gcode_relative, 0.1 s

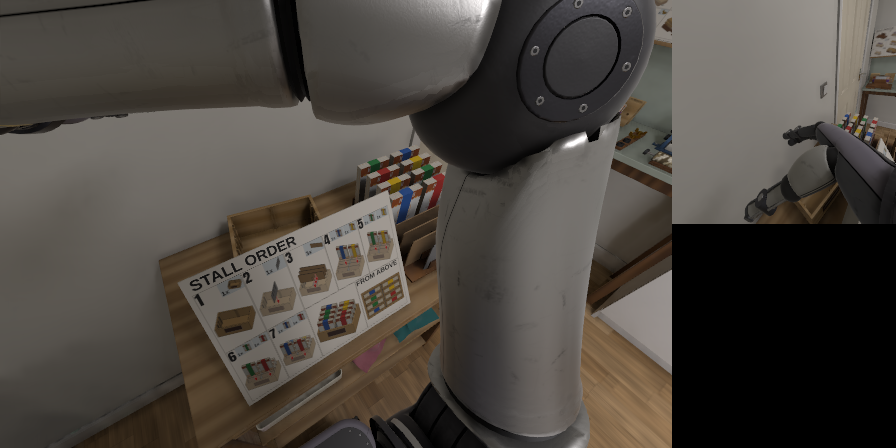R 522 66 513, 76 39 -53, 40 -91 -10, 81, tips 13 -11 103, 20 89 104, 5 90 105, -8 34 56. Base. Head -29 49. Camera 119 -38 649, 58 -32 -75, -48 -88 0

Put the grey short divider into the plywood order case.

G91 G1 X9.3 Y-5.1 Z-9.3 A-2.6 B0.4 C2.0 S80.6
